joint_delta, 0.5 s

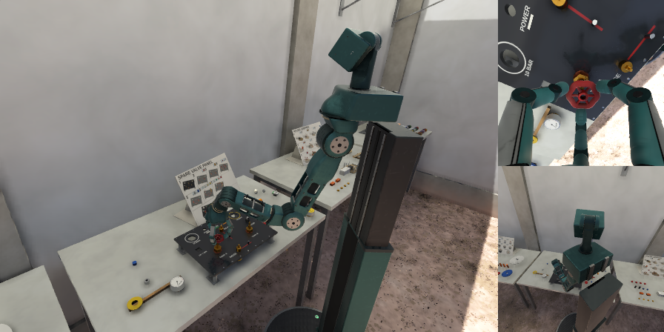R joints -1 14 102 -28 -87 -139, 494 -43 140, 0 0 -100, -70 71 0, 47, tips 0 -29 152, 30 17 152, -28 16 152. Torso joints 796. Base. Camera 395 870 899, -2 -91 -42, -100 1 4

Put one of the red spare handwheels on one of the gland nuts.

R503494481510533493485t500509497i485491494m516496495 B500500500
